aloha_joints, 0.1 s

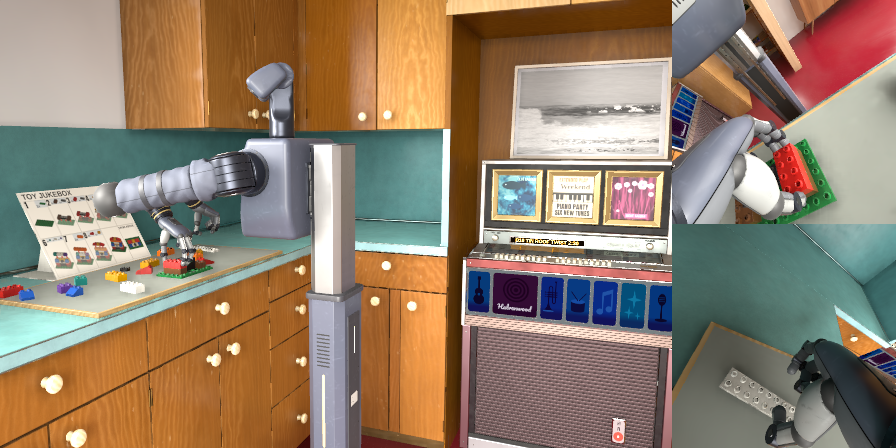R joints 88 37 -100 75 69 -108 141, 583 -344 68, 0 0 -100, -25 -97 0, 27, tips 16 18 106, 16 76 108, 6 44 74, -10 40 66, -22 40 60. L joints 78 20 -88 90 113 -101 -104, 398 57 59, 0 6 -100, 100 4 0, 57, tips 15 -9 124, 24 -81 125, 6 -82 125, -11 -43 56, -22 -42 51. Torso joints 746. Base. Camera -809 1490 413, 42 -90 -13, -91 -42 -1
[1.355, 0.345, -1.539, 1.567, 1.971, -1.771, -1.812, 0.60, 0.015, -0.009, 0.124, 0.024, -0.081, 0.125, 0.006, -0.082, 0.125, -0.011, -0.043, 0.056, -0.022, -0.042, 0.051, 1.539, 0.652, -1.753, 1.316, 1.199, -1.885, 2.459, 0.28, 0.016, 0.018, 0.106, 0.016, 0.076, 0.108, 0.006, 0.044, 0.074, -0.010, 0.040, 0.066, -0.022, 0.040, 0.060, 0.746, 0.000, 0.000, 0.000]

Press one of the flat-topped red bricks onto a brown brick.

[1.356, 0.344, -1.572, 1.556, 1.972, -1.747, -1.831, 0.44, 0.019, -0.048, 0.115, 0.022, -0.062, 0.122, 0.005, -0.065, 0.121, -0.011, -0.042, 0.056, -0.022, -0.042, 0.051, 1.542, 0.647, -1.753, 1.307, 1.201, -1.888, 2.453, 0.28, 0.016, 0.018, 0.106, 0.016, 0.077, 0.108, 0.006, 0.044, 0.074, -0.010, 0.040, 0.066, -0.021, 0.040, 0.060, 0.743, 0.000, 0.000, 0.000]
